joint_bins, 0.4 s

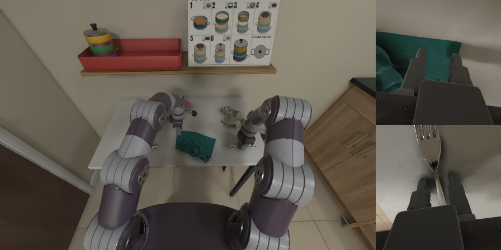R joints 16 32 23 88 0 36 -106, 468 -310 12, 0 0 -100, 100 -1 0, 28. L joints -16 48 11 65 0 56 101, 557 51 42, -1 1 -100, 100 -8 -1, 34. Torso joints 565. Base. Head 0 48. Camera 22 -1 689, 67 0 -74, 0 -100 0

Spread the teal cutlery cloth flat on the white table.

127 127 128 129 128 129 129 76 128 128 128 128 128 128 128 94 128 128 128 128 128 128
